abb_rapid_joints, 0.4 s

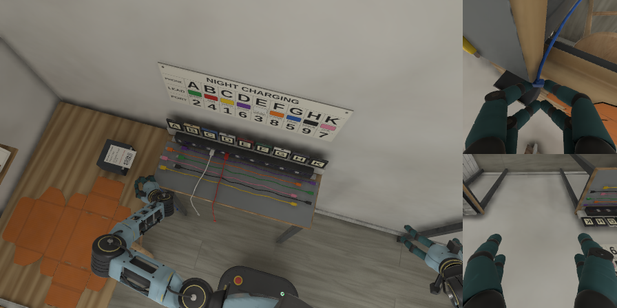R joints 26 76 22 132 -92 109 128, 391 -349 1230, 57 0 -82, 0 100 0, 112, tips 19 -66 131, 19 66 131, -19 66 131, -19 -66 131. L joints 87 87 -133 103 15 -61 74, 389 612 853, 34 70 -63, -88 -1 -48, 12, tips 19 12 130, 19 -17 132, -19 -5 131, -19 8 130. Torso joints 741. Base. Camera 150 156 2227, 32 9 -94, 27 -96 0
T_ROB_R: MoveAbsJ [26.0,76.1,22.2,132.2,-91.7,108.8,128.2], vmax, fine, tool0;
T_ROB_R: g_MoveTo 111.7;
T_ROB_R: Set_thumb [18.6,-65.9,131.1];
T_ROB_R: Set_index [18.6,65.8,131.2];
T_ROB_R: Set_middle [-18.6,65.8,131.2];
T_ROB_R: Set_ring [-18.6,-65.8,131.2];
T_ROB_L: MoveAbsJ [87.4,86.8,-133.2,102.8,14.6,-61.3,74.0], vmax, fine, tool0;
T_ROB_L: g_MoveTo 12.4;
T_ROB_L: Set_thumb [18.8,11.7,130.0];
T_ROB_L: Set_index [18.6,-16.9,131.6];
T_ROB_L: Set_middle [-18.6,-5.1,130.6];
T_ROB_L: Set_ring [-18.6,7.6,130.4];
Set_torso [741.5];
Set_base [0.0,0.0,0.0];

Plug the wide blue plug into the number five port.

T_ROB_R: MoveAbsJ [25.9,76.1,22.3,132.1,-91.7,108.8,128.1], vmax, fine, tool0;
T_ROB_R: Set_thumb [18.6,-65.8,131.2];
T_ROB_R: Set_index [18.6,65.7,131.2];
T_ROB_R: Set_middle [-18.6,65.7,131.2];
T_ROB_R: Set_ring [-18.6,-65.7,131.2];
T_ROB_L: MoveAbsJ [87.2,86.5,-133.0,104.1,14.6,-62.7,74.5], vmax, fine, tool0;
T_ROB_L: g_MoveTo 0.0;
T_ROB_L: Set_thumb [18.8,8.1,128.7];
T_ROB_L: Set_index [17.6,-11.3,130.0];
T_ROB_L: Set_middle [-18.6,-0.5,128.8];
T_ROB_L: Set_ring [-18.6,2.9,128.6];
